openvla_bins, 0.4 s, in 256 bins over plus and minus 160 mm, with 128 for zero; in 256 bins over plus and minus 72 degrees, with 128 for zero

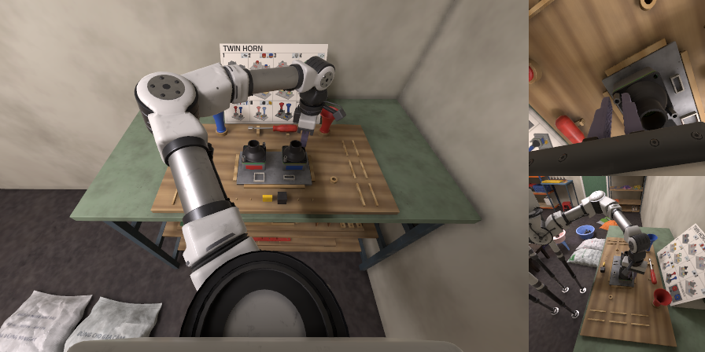R 135 -119 677, 0 61 79, -28 76 -59, 16. Base. Head 0 52. Camera 1424, 0 -61 -79

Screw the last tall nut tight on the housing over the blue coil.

128 129 129 128 125 124 0 128 128 128 128 128
